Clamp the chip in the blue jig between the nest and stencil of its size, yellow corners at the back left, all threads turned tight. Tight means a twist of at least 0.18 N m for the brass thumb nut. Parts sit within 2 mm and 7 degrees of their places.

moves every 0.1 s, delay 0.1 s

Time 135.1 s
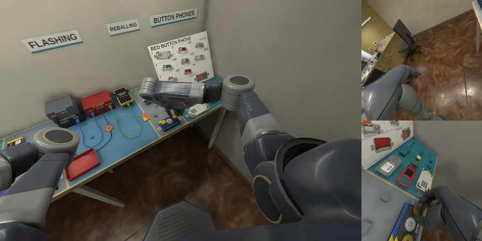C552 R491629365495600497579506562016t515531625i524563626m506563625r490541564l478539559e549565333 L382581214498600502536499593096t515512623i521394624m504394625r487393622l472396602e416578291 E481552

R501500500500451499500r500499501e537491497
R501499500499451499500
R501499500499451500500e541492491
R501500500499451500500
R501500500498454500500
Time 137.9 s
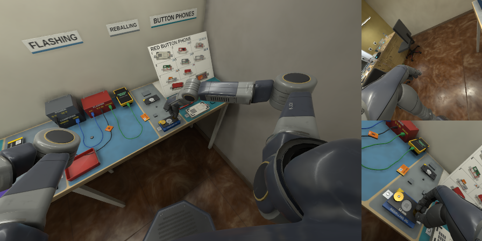C552 R491630367504600495442507581002t515536625i523553624m506555624r490540566l479539560e579561327 L382581214498600502536499593096t515512623i521394624m504394625r487393622l472396602e416578292 E481552

R504518496498543498500e480525506
R506518496498547499500i502509503m500503502e471518509
R507518495497549499500i503511503m500503503e467517509
R507517494497549499500i503513504m500502504e464518508
R507517493497538499500i503515505e471514505
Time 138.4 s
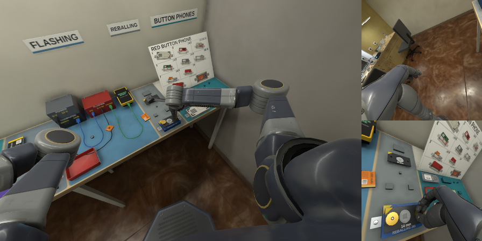C552 R491630368497600494522506597004t514536625i523552623m507559623r490540566l479539560e564568331 L382581215498600502536499593096t515512623i521394624m504394625r487393622l472396602e416578292 E481552

R507518493497519499500t502500500i503515505m500501505e486511501
R507518492496506499500i503515505
Ri503516505m499500505
Ri503517504
Ri503517504m499499504
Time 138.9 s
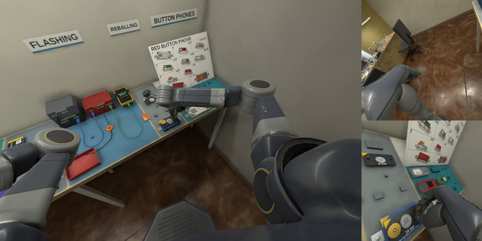C552 R491630368496600495537506593007t515536625i524558626m507559625r490540566l479539560e561569332 L382581215498600502536499593096t515512623i521394624m504394625r487393622l472396602e416578292 E481552

Ri502510502m498499504
R506519490496512500500i499493498
R506520489496531500500t500501500i498489498
R505520487496534500500i498491498m498502505
R505520486496519499500m498503505e485511499
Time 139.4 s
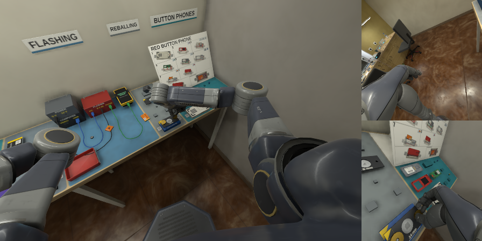C552 R492630367494600496565506575004t516537624i524559626m506554624r490540566l479539560e553572332 L382581214498600502536499593096t515512623i521394624m504394625r487393622l472396602e416578292 E481552

Rm499506505
R503520490496501500500t499500500
Rm500507506
R502520490497511500500m500508506
R501520490497531500500m500509506
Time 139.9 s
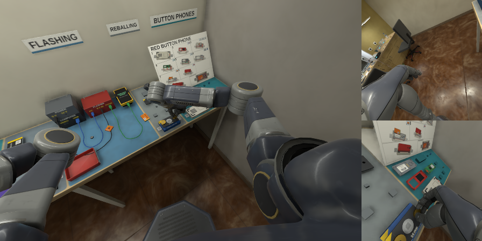C552 R492630368494600497573507568005t515536625i524557626m506554624r490540566l479539560e551572333 L382581214498600502536499593096t515512623i521394624m504394625r487393622l472396602e416578292 E481552

R500520489497533500500m500510506
R499520488497517500500t501502499m500510506
Rt502502499m499510506
Rt503502499
Rm499510507
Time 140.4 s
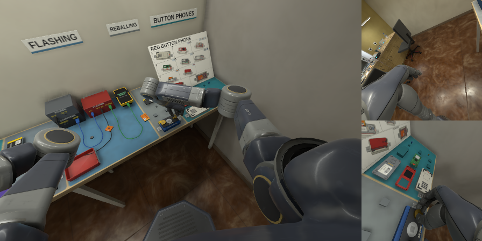C552 R492630368494600499590506543007t512535624i524557626m507556624r490540566l479539560e544574332 L382581214498600502536499593096t515512623i521394624m504394625r487393622l472396602e416578291 E481552

R498519489497511501500t504503500e492509497
R497519489497531502500e478510496
R497520488497533502500t503502500
R496520487497517502500m498510507
Rt500499500m498510508
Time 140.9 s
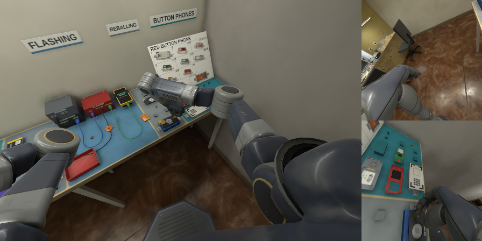C552 R492630368493600502599507508005t516537624i524557626m507557624r490540566l479539560e537574331 L382581214498600502536499593096t515512623i521394624m504394625r487393622l472396602e416578291 E481552

hold
Rt499499501
R493517486t499490500i500509500m497521507
R493513486t499479500i500516500m496529506
R494508486t499477499i500518500m495538504
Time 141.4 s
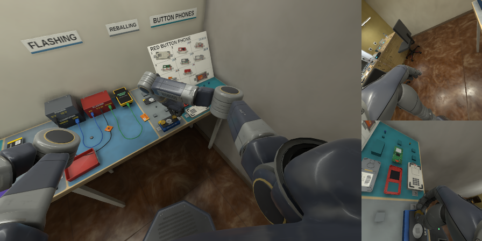C552 R491630367492600501599508508021t515527625i524566626m506561624r490540566l479539560e537575331 L382581214498600502536499593096t515512623i521394624m504394625r487393622l472396602e416578291 E481552

R498502491498501501500t500486500i500514500m495540503
R501496496t500495500m498524500e500493502
R502487500m503493497e502484504
R504482499507499503500t500501500m505484498e512480506
R507477495519497506500m503487499e528479506
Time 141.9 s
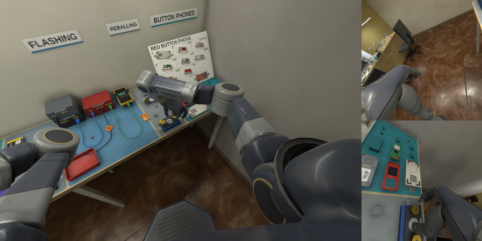C552 R491626365490599503599510509054t515514624i524579626m505586626r490540566l479539560e540569332 L382581214498600502536499593096t515512623i521394624m504394625r487393622l472396602e416578291 E481552

R513477493528496507500e537486503
R518483493533495507500e538495499
R525488492533491504500e539504495
R534488492530486498500e542509491
R544488491522484490500e545508487
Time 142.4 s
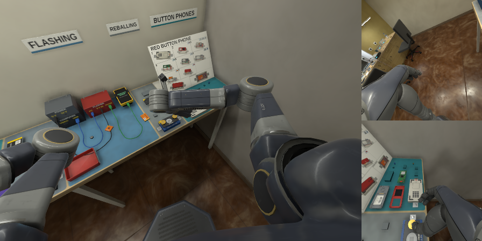C552 R503616363478581554595506530050t515514624i524580626m506580626r490540566l479539560e562568331 L382581214498600502536499593096t515512623i521394624m504394625r487393622l472396602e416578291 E481552

R553488491511483480500
R556489492505485475500
R554490493504489477500e537466487
R546491494504493483500e531470486
R535491495503496491500e526476485
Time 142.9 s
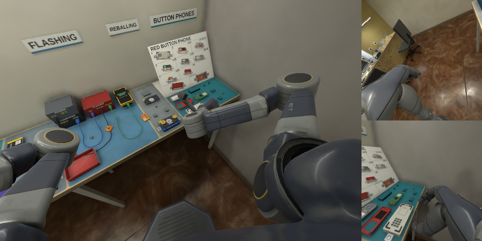C552 R531610360493579561580467551050t515514624i524580626m506580626r490540566l479539560e584555323 L382581214498600502536499593096t515512623i521394624m504394625r487393622l472396602e416578291 E481552

R522494497502498496500
R509497498
R502499499
hold
hold
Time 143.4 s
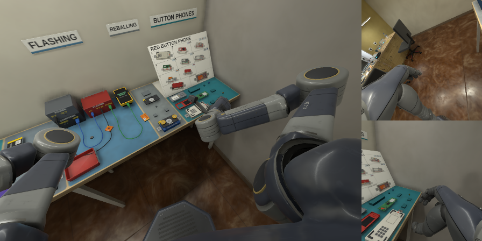C552 R537608359495578563577463552050t515514624i524580626m506580626r490540566l479539560e589551320 L382581214498600502536499593096t515512623i521394624m504394625r487393622l472396602e416578291 E481552

hold
R500500499
hold
hold
hold
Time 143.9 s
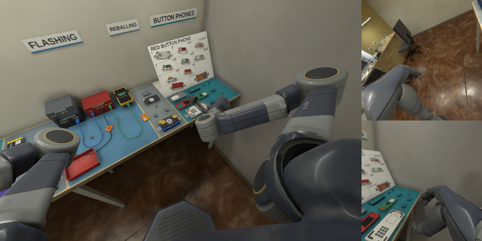C552 R537608359495578563577463552050t515514624i524580626m506580626r490540566l479539560e589552320 L382581214498600502536499593096t515512623i521394624m504394625r487393622l472396602e416578291 E481552

hold
hold
hold
hold
hold
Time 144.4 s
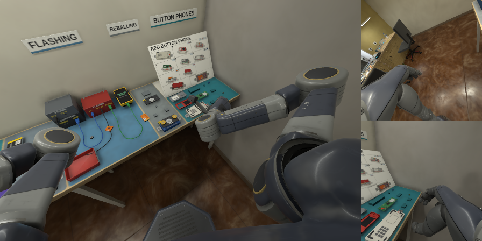C552 R537608359495578563577463552050t515514624i524580626m506580626r490540566l479539560e589552320 L382581214498600502536499593096t515512623i521394624m504394625r487393622l472396602e416578291 E481552

done
